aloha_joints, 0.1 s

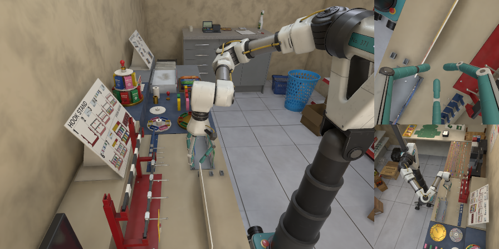R joints 61 43 -87 123 59 -86 80, 462 -113 165, 6 1 -100, 100 0 6, 31, tips 0 -22 200, 19 11 200, -19 11 199. Torso joints 523. Base. Camera 531 526 760, -5 -83 -55, -100 6 0
[1.058, 0.756, -1.516, 2.141, 1.038, -1.507, 1.391, 0.18, 0.000, -0.022, 0.200, 0.019, 0.011, 0.200, -0.019, 0.011, 0.199, 0.523, 0.000, 0.000, 0.000]

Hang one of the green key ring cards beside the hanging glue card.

[1.019, 0.919, -1.546, 2.258, 0.987, -1.460, 1.374, 0.18, 0.000, -0.023, 0.200, 0.019, 0.011, 0.199, -0.018, 0.011, 0.199, 0.522, 0.000, 0.000, 0.000]
